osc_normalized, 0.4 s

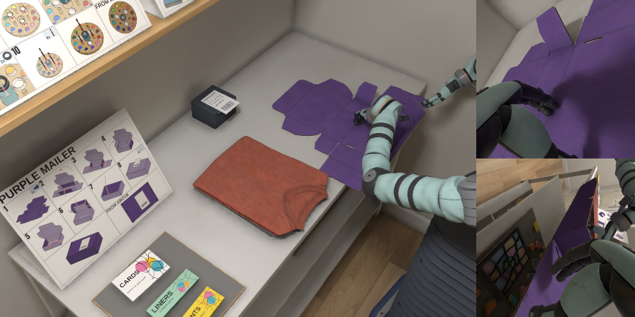R 450 -367 39, 59 1 -81, 0 100 1, 43, tips 13 12 104, 18 67 105, 4 67 105. L 537 -97 14, 2 0 -100, -89 46 -2, 70, tips 13 2 105, 18 -81 106, 3 -80 105. Base. Camera -23 1058 1140, 49 -48 -72, -70 -71 0

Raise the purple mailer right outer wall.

[-0.101, 0.036, -0.239, 0.010, -0.431, 0.136, 0.07, 0.000, 0.014, 0.000, 0.001, -0.020, 0.000, 0.000, -0.009, 0.000, 0.000, 0.000, 0.000, 0.000, 0.000, 0.000, -0.90, 0.000, 0.000, 0.000, 0.000, 0.000, 0.000, -0.006, -0.007, 0.000, 0.000, 0.000, 0.000]
